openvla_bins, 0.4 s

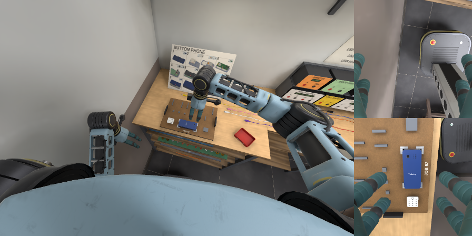R 98 -29 613, 0 50 86, -27 83 -48, 62, tips 19 -39 131, 19 39 131, -19 39 131, -19 -39 131. L -263 121 608, 0 51 86, 99 10 -6, 112, tips 19 66 131, 19 -66 131, -19 -66 131, -19 66 131. Base. Camera 1550, 0 -50 -86

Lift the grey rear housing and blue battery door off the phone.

128 141 151 128 128 128 142 128 128 128 128 128 128 128 128 128 128 128 128 128 141 151 128 128 128 255 128 128 128 128 128 128 128 128 128 128 128 128 128 128 128
